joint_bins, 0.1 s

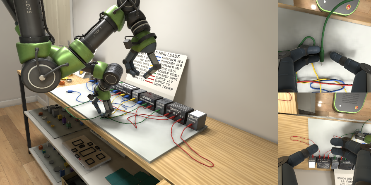R joints 16 -3 137 -37 -109 -138, 372 -371 276, -1 1 -100, -19 98 1, 25, tips 0 -22 130, 12 20 131, -12 21 131. L joints -49 23 56 -24 -112 -38, 409 -94 13, 0 1 -100, -9 100 1, 21, tips 0 20 129, 12 -18 131, -12 -18 131. Torso joints 775. Base. Camera -99 -831 447, 68 66 -33, 71 -70 7

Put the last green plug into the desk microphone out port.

128 128 128 128 128 128 51 128 128 128 128 128 128 128 128 128 128 129 126 128 129 129 40 128 128 129 128 128 128 128 128 128 128 128 128 128
